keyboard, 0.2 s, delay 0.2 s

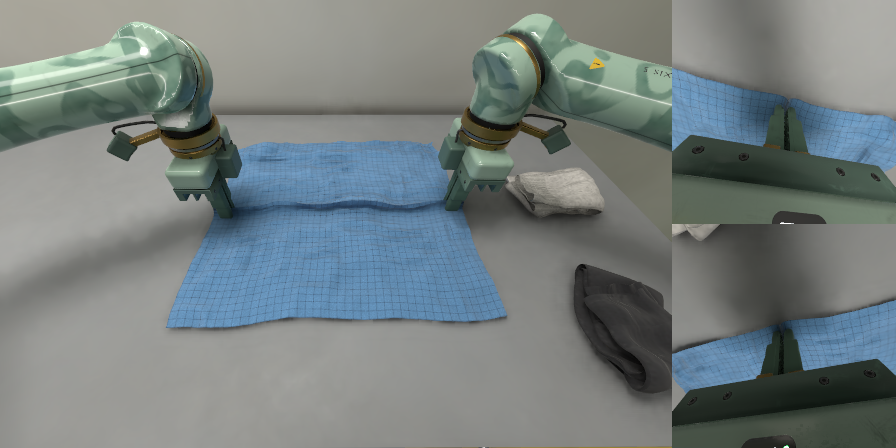R 194 328 325, -2 100 0, -1 0 -100, 3. L -180 328 308, 0 100 0, 1 0 100, 3. Base. Head 0 50. Camera 485, 0 77 64, 100 0 0

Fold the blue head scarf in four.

R> r13 s2 z3 L> r13 w2 z3
